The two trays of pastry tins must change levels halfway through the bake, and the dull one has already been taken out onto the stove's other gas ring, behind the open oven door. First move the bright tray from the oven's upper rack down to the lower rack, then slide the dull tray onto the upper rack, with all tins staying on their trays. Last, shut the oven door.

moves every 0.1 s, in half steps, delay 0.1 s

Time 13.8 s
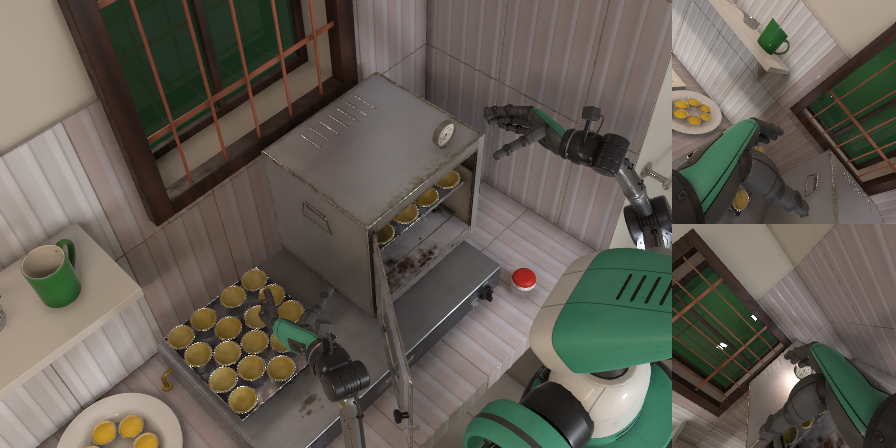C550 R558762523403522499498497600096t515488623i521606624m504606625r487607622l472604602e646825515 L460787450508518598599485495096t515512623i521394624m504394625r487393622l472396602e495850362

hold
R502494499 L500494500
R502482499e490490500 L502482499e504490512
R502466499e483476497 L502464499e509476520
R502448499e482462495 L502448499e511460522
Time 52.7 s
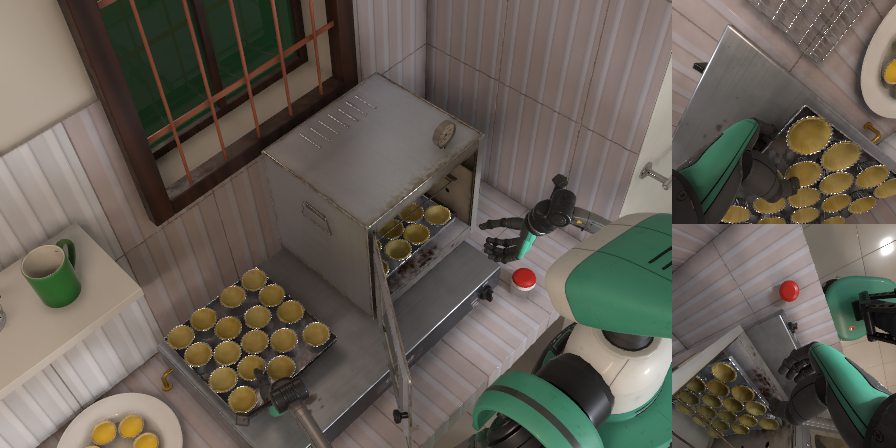C550 R563850529412534534532594488037t515521624i521573625m504573625r488573622l472575609e668828479 L428883458451532581483405527043t515482624i521424625m504424626r488423622l473419609e495822362

L502494497517500511500t500495500i500499500m500506500r500505500
L503488495524502514500t500496500m500500499r500499500
L505486493526502515500t500496500r500499500
L505486493523500513500t500496500
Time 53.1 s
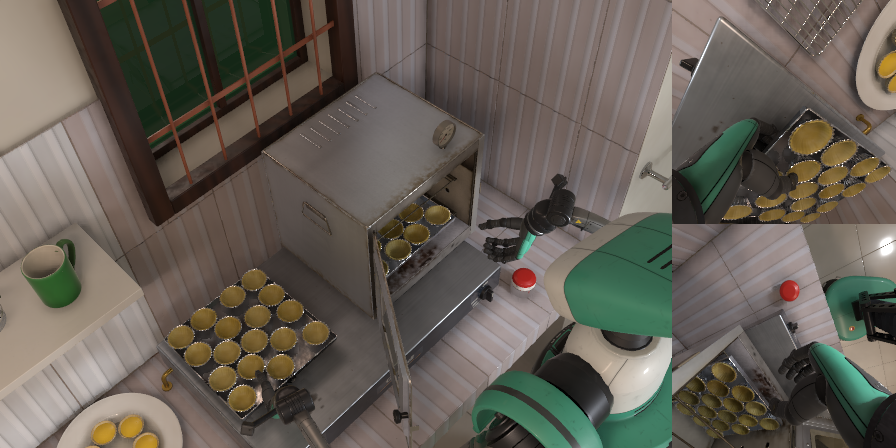C550 R563850529412534534532594488037t515521624i521573625m504573625r488573622l472575609e668828479 L428881457450516585492401514038t515477624i521423625m503424625r488424622l473420609e498823356

L503492495515500510500t500496500m501501500
L502494497508500506500t500496500m501501500
Lt500496500
Lt500496500
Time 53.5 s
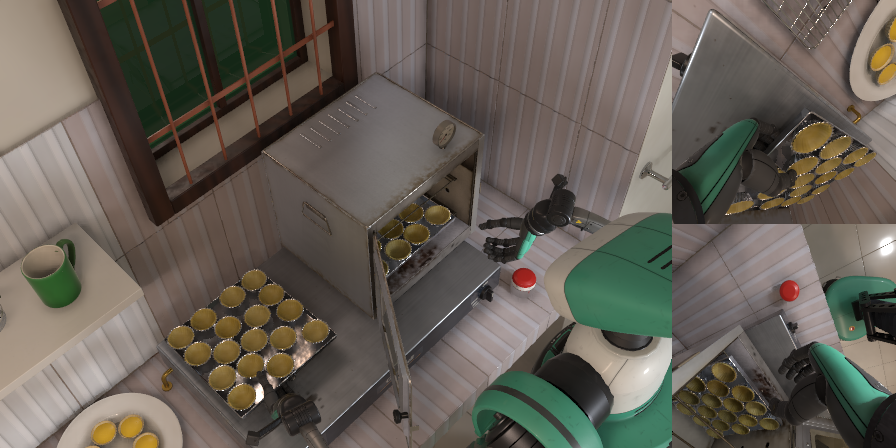C550 R563850529412534534532594488037t515521624i521573625m504573625r488573622l472575609e668828479 L429879456449508586496400507034t515472624i521423625m504423626r488424622l473420609e499824353

Lt500497500
Lt500497500
Lt500497500
hold
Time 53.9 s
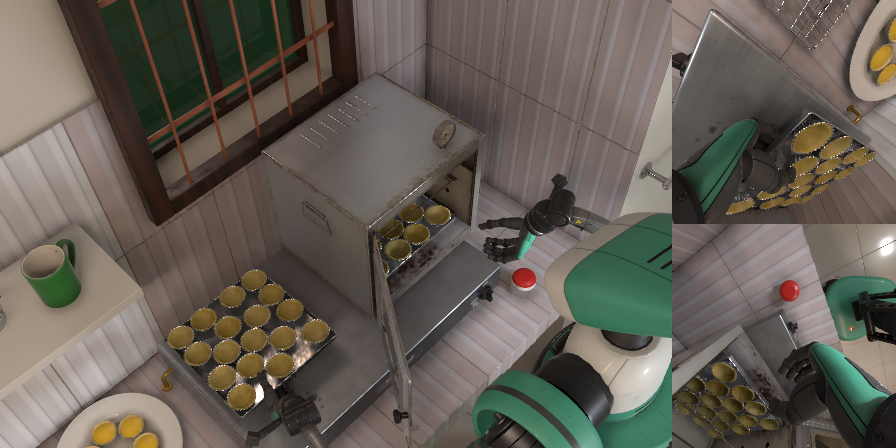C550 R563850529412534534532594488037t515521624i521573625m504573625r488573622l472575609e668828479 L429879456449508586496400507030t515468624i521423625m504423626r488424622l473420609e499824353

Lt500497500
Lt500497500
Lt500497500
Lt500497500
Lt500497500
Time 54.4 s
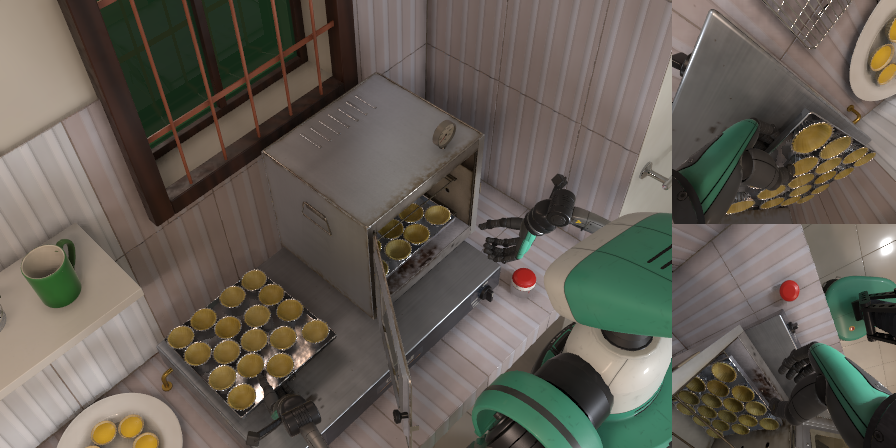C550 R563850529412534534532594488037t515521624i521573625m504573625r488573622l472575609e668828479 L429879456449508586496400507026t515464624i521423625m504423626r488424622l473420609e499824353

Lt500497500
Lt500497500
Lt500497500
Lt500497500
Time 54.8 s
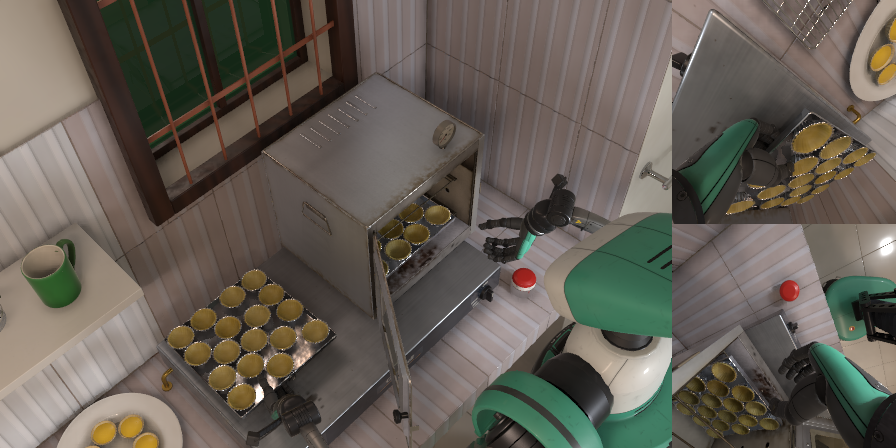C550 R563850529412534534532594488037t515521624i521573625m504573625r488573622l472575609e668828479 L429879456449508586496400507023t515460625i521423625m504423626r488424622l473420609e499824353

Lt500498499i500501500l500501500
Lt501486494i500508499m500506499r500503499
Lt503473485i500517497m500510497r500505499l500502500
Lt505465476i499523494m500513495r500506499l500503500
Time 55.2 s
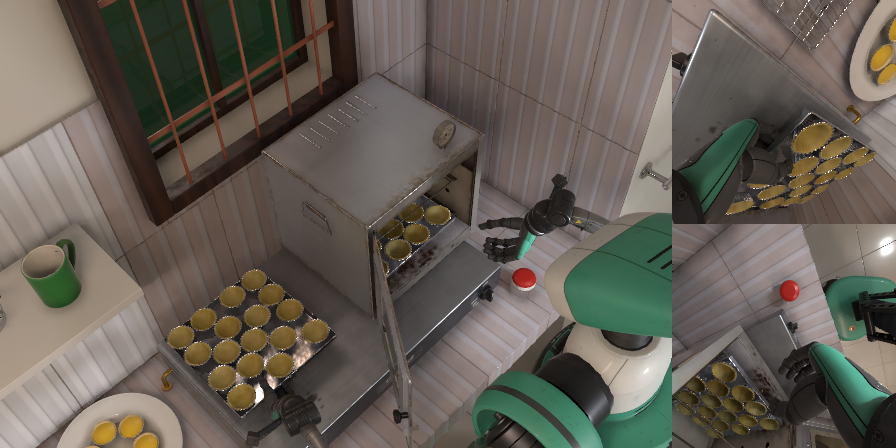C550 R563850529412534534532594488037t515521624i521573625m504573625r488573622l472575609e668828479 L429879456449508586496400507010t516450621i521426625m504426625r488425621l473421609e499824353

Lt504477483m500509497r500505499l500503500
Lt503481487i499519494m500509497r500505499l500503500
Lt503482488l500503500
Ll500503500
Lt504481486i500519494m500510497l500503500
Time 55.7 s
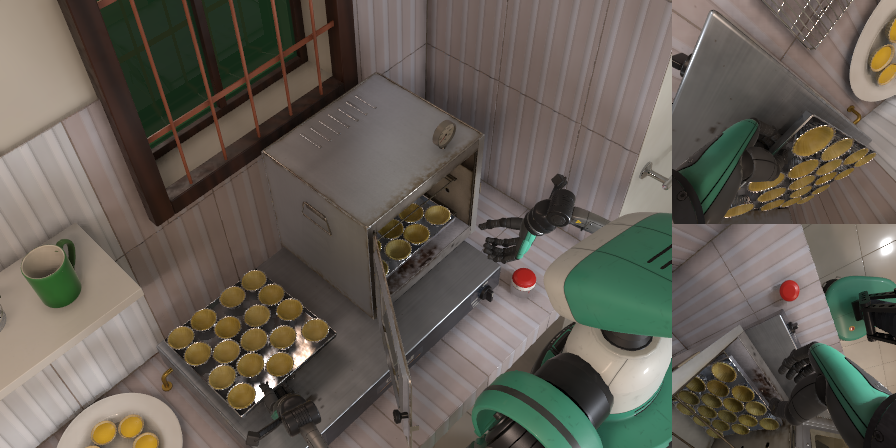C550 R563850529412534534532594488037t515521624i521573625m504573625r488573622l472575609e668828479 L429879456449509585496400508000t517441616i520430624m504430624r487430621l473427609e499824353

Ll500503500
hold
Lr501504500l500502500
hold
Ll500502500
Lr500505499l500502500
hold
L500498500
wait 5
L502496501t503480487i500520494r500506498
hold
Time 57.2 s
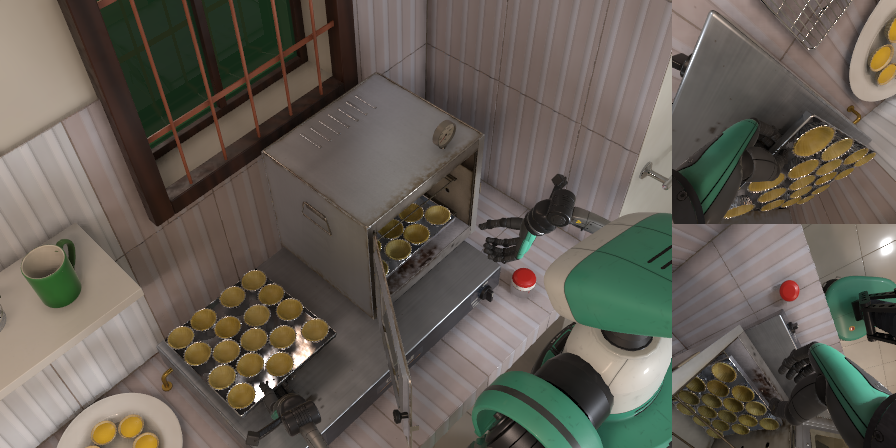C550 R563850529412534534532594488037t515521624i521573625m504573625r488573622l472575609e668828479 L429879456449509586496400508000t517441617i521431624m504430624r487430621l473430609e499824353

hold
Lt503479485m501510497r501505499l500502500
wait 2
L500496500504500501500
L500494500506500502500
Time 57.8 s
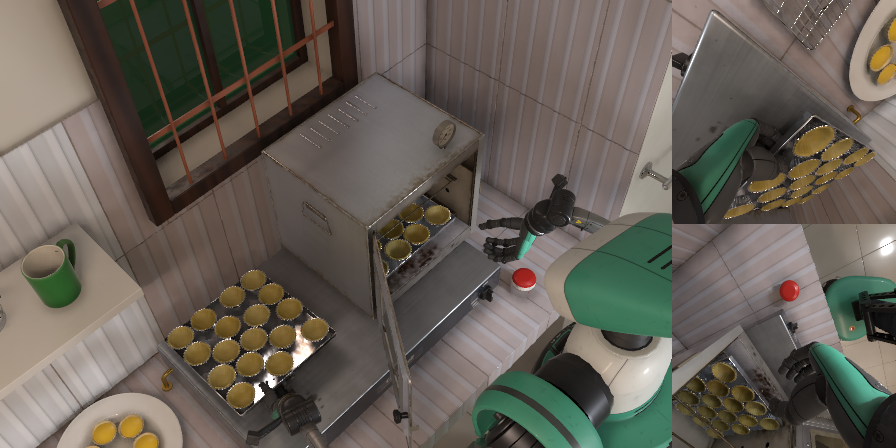C550 R563850529412534534532594488037t515521624i521573625m504573625r488573622l472575609e668828479 L429879456449508586496400507000t517441617i521431624m504430624r488431621l473431609e499824353

L500492500509500504500
L500490500514500507500
L502486501518500510500
L503482499518500510500
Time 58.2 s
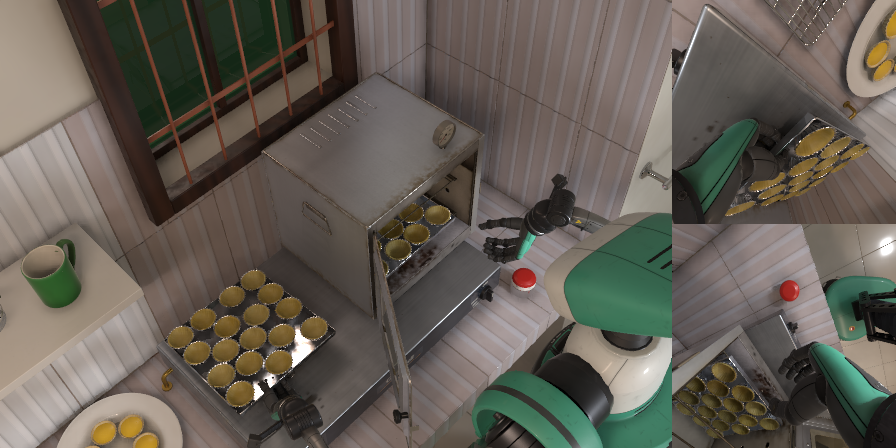C550 R563850529412534534532594488037t515521624i521573625m504573625r488573622l472575609e668828479 L429878456449500586500400500000t517441617i521430625m504430624r488430622l473431609e501825352

L502470501516500509500t503478486i499522493m500511497l499500500
L500460500514500507500
L502454501513500506500
L502454501510500507500
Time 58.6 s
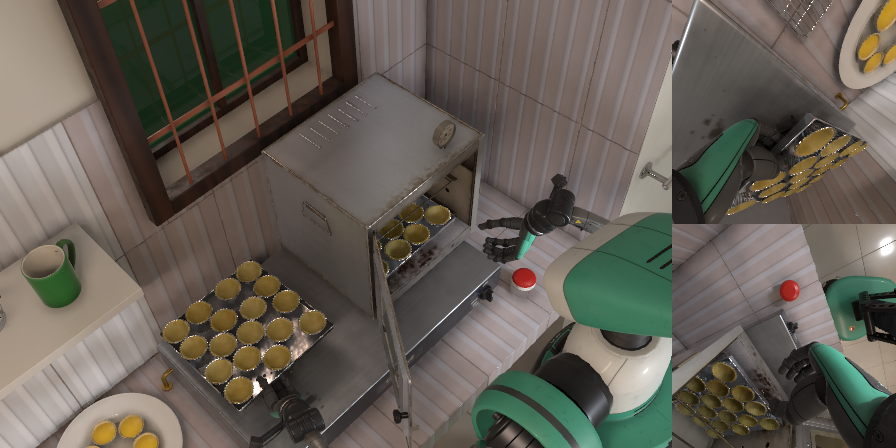C550 R563850529412534534532594488037t515521624i521573625m504573625r488573622l472575609e668828479 L429871456449492585504400493000t517441618i521430625m504430625r488430622l472431609e502825349

L500462500508500506500t503478485r500506498l501500500
L500474500
L502484501l500501500
hold
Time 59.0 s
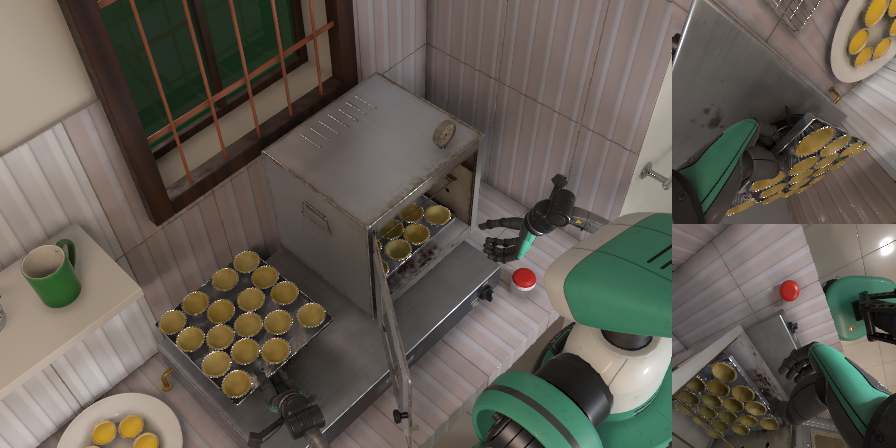C550 R563850529412534534532594488037t515521624i521573625m504573625r488573622l472575609e668828479 L429866456449490585506401492000t517441618i521430625m504430625r488430621l473431609e502824348

hold
L501496498508500503500
hold
L501498498508500503500
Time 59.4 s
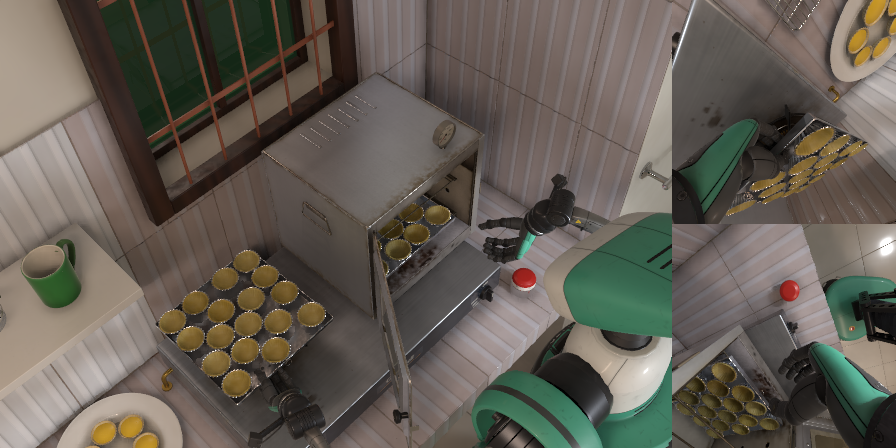C550 R563850529412534534532594488037t515521624i521573625m504573625r488573622l472575609e668828479 L429865456449489585506401490000t517441618i521430625m504430625r487430621l472431609e502824347

hold
hold
R498494496 L502488501
R493488495501500503500 L504478501
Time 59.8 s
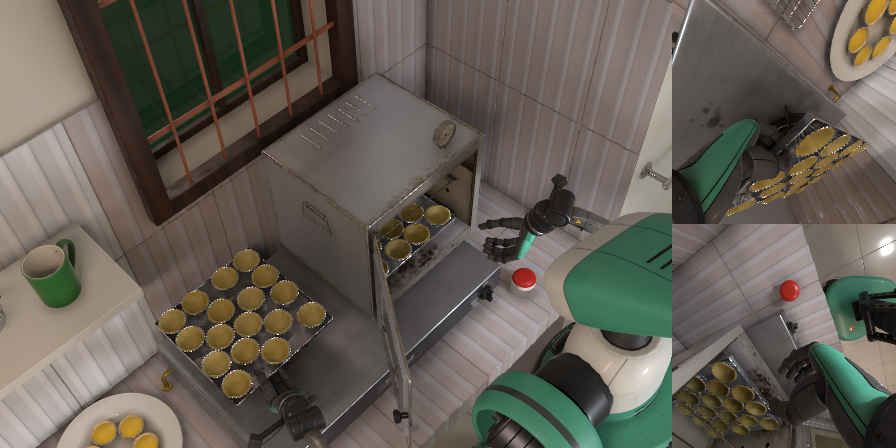C550 R563849529412534534532594488037t515521624i521573625m504573625r488573622l472575609e668828479 L429865456449488585506401490000t517441618i521430625m504430625r487430621l472431609e502824347

R487478491 L507462500
R480468486502502504500 L511448502505502503500
R470456480503502507500 L514430505l501501500
R464450478504502508500 L517418504503502502500
